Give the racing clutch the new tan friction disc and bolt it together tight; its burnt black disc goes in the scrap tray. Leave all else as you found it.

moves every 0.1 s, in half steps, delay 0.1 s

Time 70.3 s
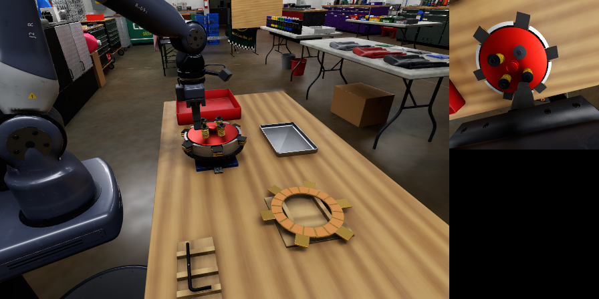C531 R480579403500600501517501401000e426466368

R530500479
R538500493
R545500505
R540500514
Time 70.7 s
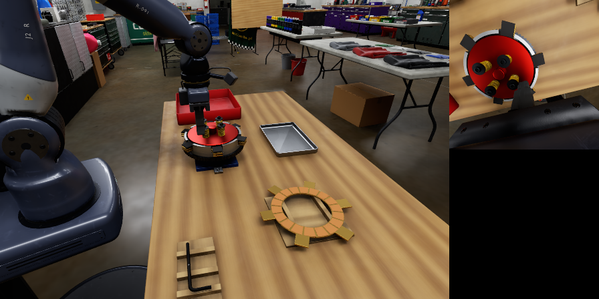C531 R484579397499600500516500401000e428466367

R526500525
R512500540
R499502552
R496502550
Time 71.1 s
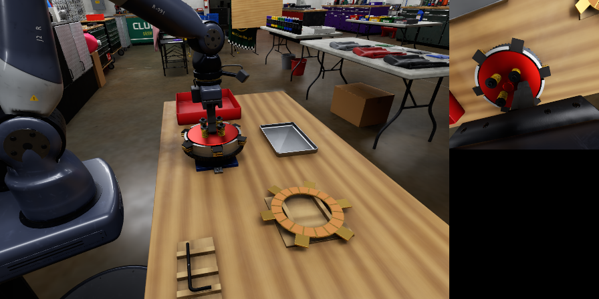C531 R491579402500600499516499401000e433468370

R500500531
hold
hold
hold
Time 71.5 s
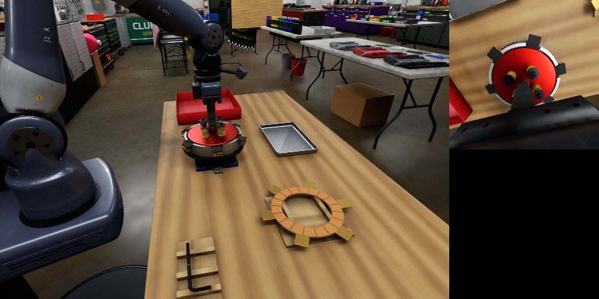C531 R490580409500600500516500401000e434469373

R499500499500500500529
hold
hold
hold
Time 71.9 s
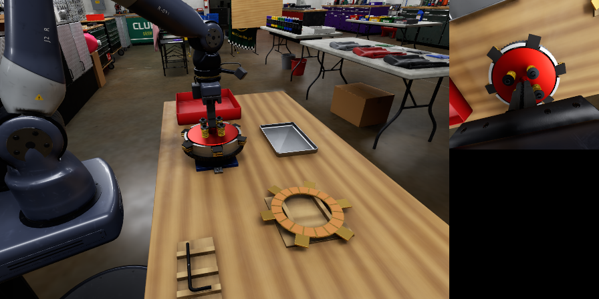C531 R490580409500600500516500401009e434469373

hold
hold
R500504500
R500512500
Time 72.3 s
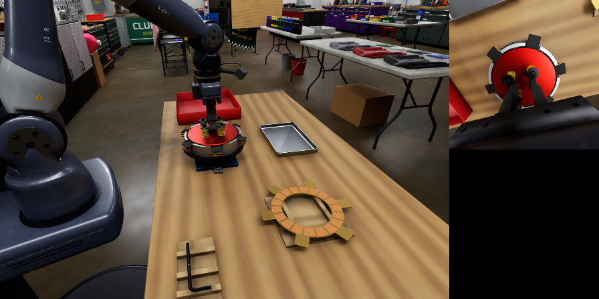C531 R490580409500600500516500401029e434469373

R500518497
R500520497
R499516499
hold
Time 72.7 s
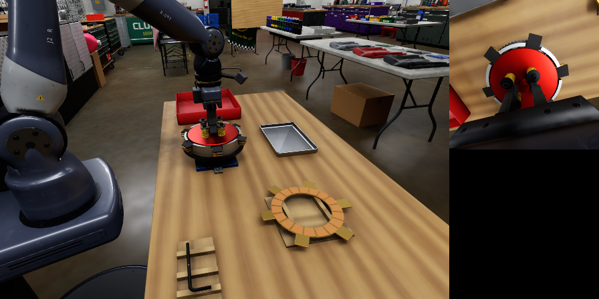C531 R490583409500600500516500401029e436470375

hold
R501498499501500499471
hold
hold
